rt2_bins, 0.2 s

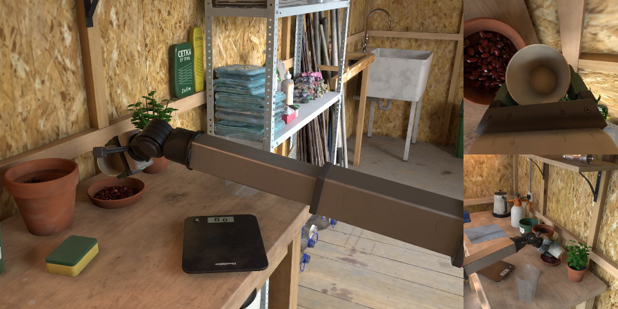R 1130 86 104, 84 -19 -50, 49 -12 86, 75. Camera 359 894 529, 45 -82 -36, -88 -48 0

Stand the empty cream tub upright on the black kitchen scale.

0 126 130 125 156 135 121 66
